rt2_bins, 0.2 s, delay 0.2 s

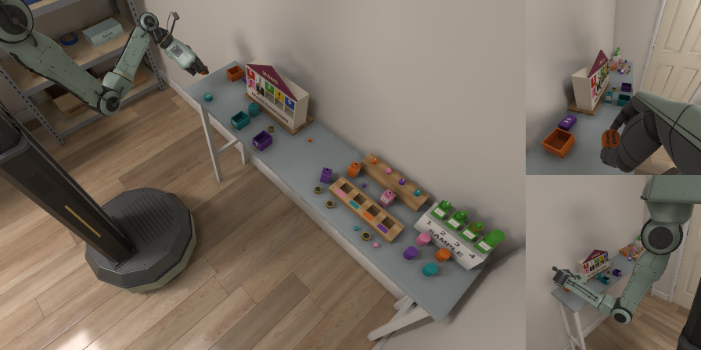R 617 8 126, 50 -7 -87, -13 -99 0, 20, tips 20 28 149, 20 81 150, 8 53 76, -14 51 67. Base. Camera 49 -1011 1008, 36 42 -83, 73 -68 -2

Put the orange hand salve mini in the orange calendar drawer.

0 128 128 128 128 128 128 245 128 128 128 128 128 128 128 128 128 128 128 128 128 128 129
